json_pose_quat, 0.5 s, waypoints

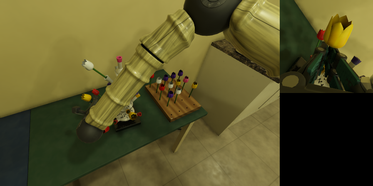R 916 -140 187, 65 -65 -40, -23 -67 71, 5. Base. Camera 506 109 706, 38 -58 -72, -82 -57 3
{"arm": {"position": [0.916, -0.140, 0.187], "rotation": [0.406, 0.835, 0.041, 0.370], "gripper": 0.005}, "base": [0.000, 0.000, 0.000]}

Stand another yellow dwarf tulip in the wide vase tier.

{"arm": {"position": [0.911, -0.147, 0.180], "rotation": [0.406, 0.835, 0.039, 0.370], "gripper": 0.025}}
